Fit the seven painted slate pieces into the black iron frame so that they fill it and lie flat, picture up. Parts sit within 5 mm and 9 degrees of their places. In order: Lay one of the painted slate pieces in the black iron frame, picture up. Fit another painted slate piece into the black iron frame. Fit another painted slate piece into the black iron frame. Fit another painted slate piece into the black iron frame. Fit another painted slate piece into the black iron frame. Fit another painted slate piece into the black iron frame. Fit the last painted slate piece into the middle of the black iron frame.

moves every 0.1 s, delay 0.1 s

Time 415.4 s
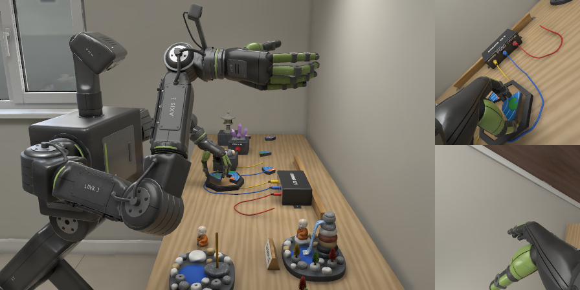C516 R536514455588484544547522414096t515488623i521606624m504606625r487607622l472604602e469579417 L496635616502600499401502516046t515483624i524422626m506423625r490458557l478458552e399597635

L500504500e500505498
L500504500
L500503500
L500503499e499494502
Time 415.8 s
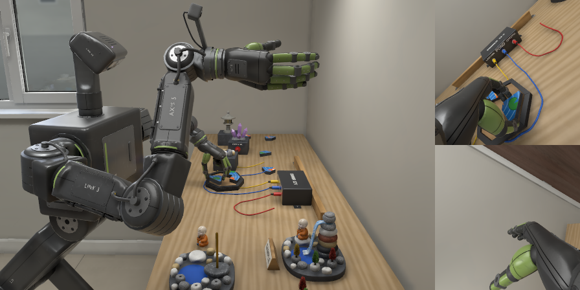C516 R536513456588484544547522414096t515488623i521606624m504606625r487607622l472604602e469579417 L496637616502600499401502515046t516483624i524422626m506423625r490458557l478458552e399598635

L499503499e499491502
L499502498t499492499i499505499m500503500e498491502
L499501498e499494501
Le499496501
